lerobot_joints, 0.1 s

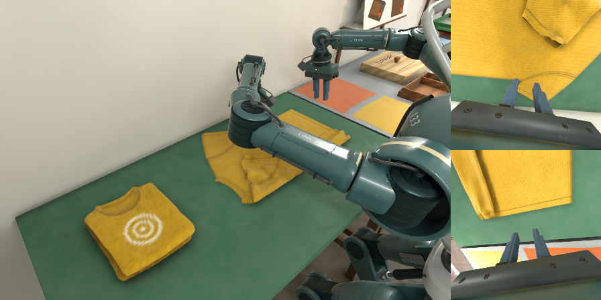R joints 103 35 -104 74 -71 97 -53, 517 -229 95, -20 -1 -98, 98 0 -20, 28. L joints 97 20 -95 70 91 -86 43, 583 105 83, 13 2 -99, 11 99 3, 30. Torso joints 256. Base. Camera -35 699 638, 61 -50 -62, -65 -76 -1
{"right_j1.pos": 103.4, "right_j2.pos": 35.4, "right_j3.pos": -103.6, "right_j4.pos": 74.1, "right_j5.pos": -71.3, "right_j6.pos": 97.0, "right_j7.pos": -52.8, "right_grip.pos": 26, "left_j1.pos": 97.4, "left_j2.pos": 20.0, "left_j3.pos": -95.2, "left_j4.pos": 69.6, "left_j5.pos": 91.2, "left_j6.pos": -85.8, "left_j7.pos": 43.3, "left_grip.pos": 27, "t1.pos": 255.7, "forward.pos": 0.0, "left.pos": 0.0, "turn_left.pos": 0.0}

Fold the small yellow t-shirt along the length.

{"right_j1.pos": 103.1, "right_j2.pos": 34.9, "right_j3.pos": -103.5, "right_j4.pos": 73.2, "right_j5.pos": -71.4, "right_j6.pos": 96.8, "right_j7.pos": -53.2, "right_grip.pos": 26, "left_j1.pos": 97.2, "left_j2.pos": 18.8, "left_j3.pos": -95.2, "left_j4.pos": 67.4, "left_j5.pos": 91.3, "left_j6.pos": -86.8, "left_j7.pos": 37.8, "left_grip.pos": 27, "t1.pos": 255.7, "forward.pos": -0.1, "left.pos": 0.2, "turn_left.pos": 0.0}
